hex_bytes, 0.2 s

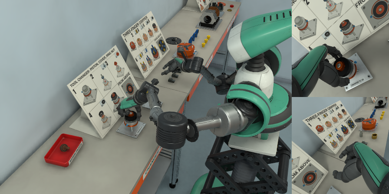R 97 798 1295, -77 62 13, 17 0 99, 26, tips 15 18 124, 15 76 125, 6 43 74, -10 40 66, -21 39 60. L -72 884 1027, 0 100 1, 90 0 -44, 66, tips 15 -6 124, 24 -87 125, 6 -87 125, -10 -41 66, -22 -39 59. Base. Camera 966, 0 60 80, 100 0 0

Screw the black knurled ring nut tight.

800800800800800800BB18008008008008008008008008008008008008008008008047F97F581580B2B84FE800800800800800800800800800800800800800800800800800800
